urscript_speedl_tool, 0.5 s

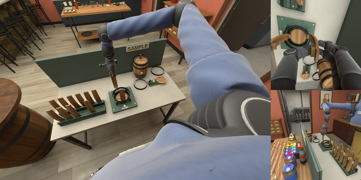R -200 604 654, -8 98 17, -41 -19 89, 3, tips 0 -13 175, 15 14 177, -15 12 177. Base. Camera 887, 0 79 62, 100 0 0

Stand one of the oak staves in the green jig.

speedl(in_tool([-0.009, 0.006, 0.001, 0.01, -0.02, 0.15]), a=5)
rq_move(255)
set_thumb([0.000, 0.000, 0.000])
set_index([0.000, 0.002, 0.002])
set_middle([0.000, -0.003, -0.001])
set_base([0.000, 0.000, 0.000])
